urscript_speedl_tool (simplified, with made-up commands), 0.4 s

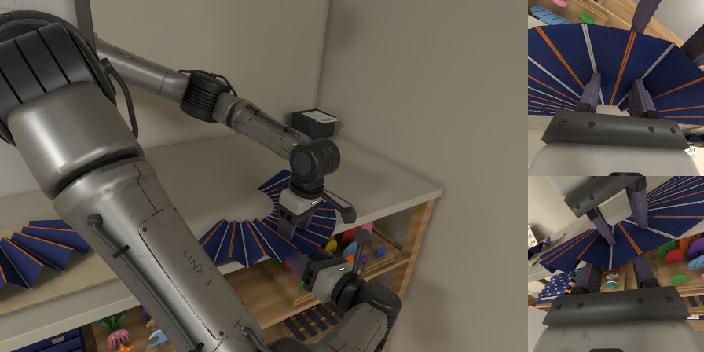R 115 482 592, -63 0 78, 75 26 61, 50. L 94 457 659, -13 98 12, -66 0 -76, 45. Base. Camera 1315, 3 46 89, 100 -7 0

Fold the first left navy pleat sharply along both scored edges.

right: speedl(in_tool([0.015, -0.003, 0.000, 0.00, 0.01, -0.60]), a=5)
right: rq_move(161)
left: speedl(in_tool([-0.001, 0.013, -0.001, 0.02, 0.01, 0.08]), a=5)
left: rq_move(161)
set_base([0.000, 0.000, 0.000])
